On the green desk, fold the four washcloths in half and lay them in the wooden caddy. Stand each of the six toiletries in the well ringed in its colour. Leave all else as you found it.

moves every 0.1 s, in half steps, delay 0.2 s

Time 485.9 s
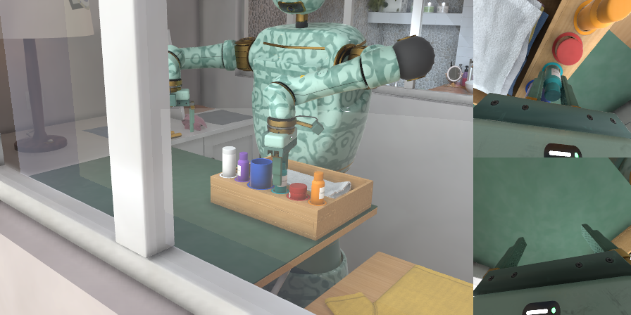C518 R449599618500600500600500509110e433551688 L527608530500600500460500408029e592530509

hold
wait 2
L500498500500500500519
hold
hold
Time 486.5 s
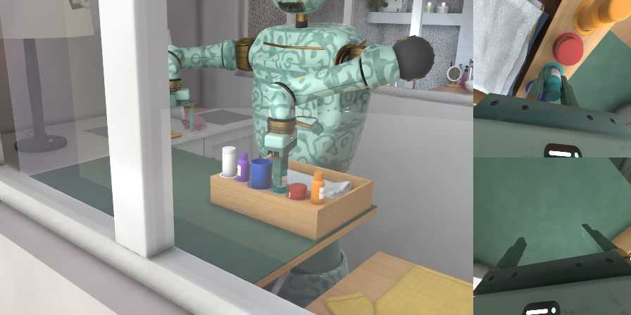C518 R449599618500600500600500509110e433551688 L527608530500600500460500408034e592530509

hold
L501496502
L501492502
L500484500
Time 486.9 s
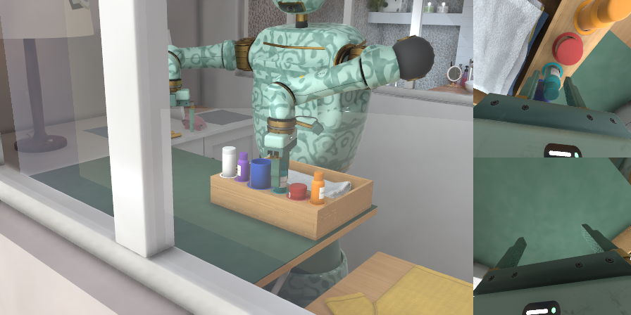C518 R449599618500600500600500509110e433551688 L527608530500600501460500408048e592530509

L500480500
L500474500
L502470499
L502466499499500498503
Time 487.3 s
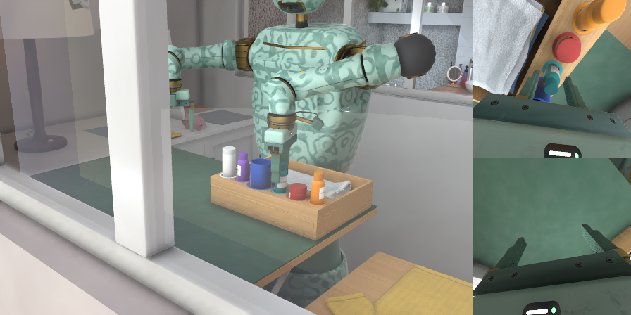C518 R449599618500600500600500509110e433551688 L526605530500600500460500409048e592529510

L500462500
L500460500500500500503
L500460500
L505456496500502500512
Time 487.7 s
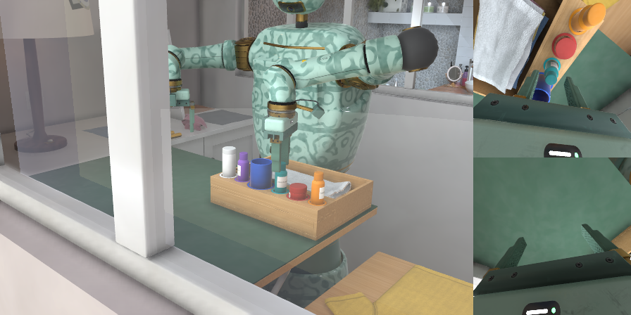C518 R449599618500600500600500509110e433551688 L526597530500600500460500409054e594525510

L508452491
L512448487500502500520
L519442479500504500500
L525442474500506500514
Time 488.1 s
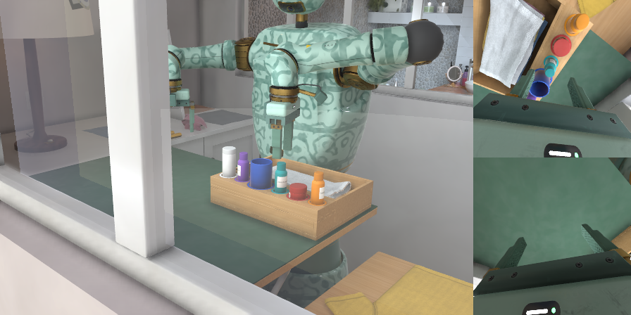C518 R449599618500600500600500509110e433551688 L528588529500600500459500409080e597522512

L526446472499506498500
L528450471499506498505
L530452467500506500500
L533454464500506500503e533494511
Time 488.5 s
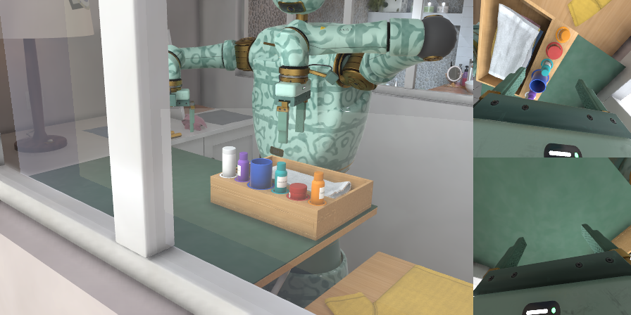C518 R449599618500600500600500509110e433551688 L533576523500600500455500411105e604520514

L536458462499506498500
L533464464499504498500
L525472471
L516482481500502500500
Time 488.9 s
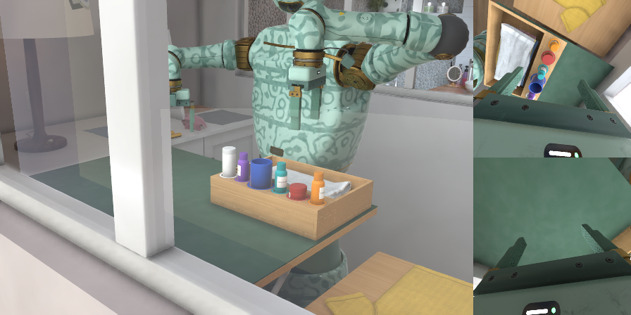C518 R449599618500600500600500509110e433551688 L540566516500600500451500413108e611519516

hold
L502498499
L500498500499500498500
hold
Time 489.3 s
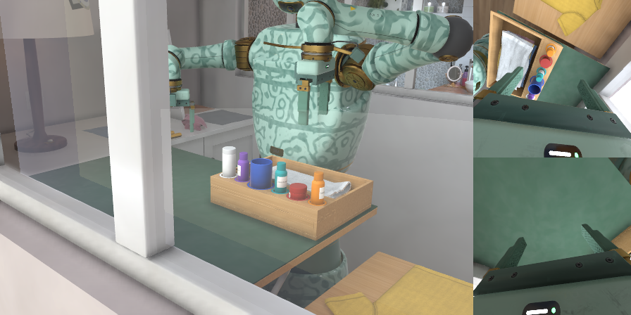C518 R449599618500600500600500509110e433551688 L543563512499600500450500413108e614520516

hold
L501500502
hold
hold
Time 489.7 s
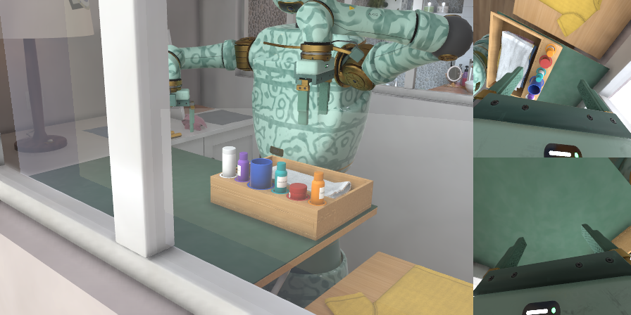C518 R449599618500600500600500509110e433551688 L542563512500600500450500413108e614520516

hold
hold
hold
hold
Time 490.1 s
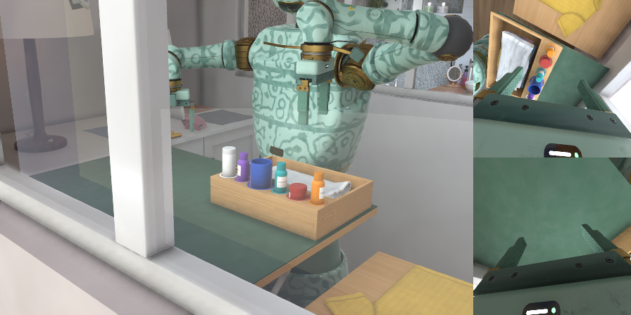C518 R449599618500600500600500509110e433551688 L543563512500600500450500413108e614520516

hold
